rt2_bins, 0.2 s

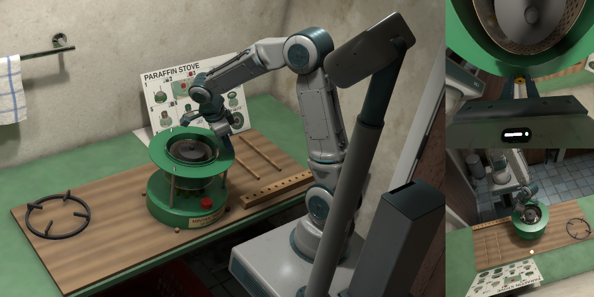R 455 35 247, -14 -41 -90, 95 -31 -1, 23. Base. Camera -629 977 1253, 62 -53 -58, -58 -81 12

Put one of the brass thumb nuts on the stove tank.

0 128 127 128 132 126 48 207 128 128 128
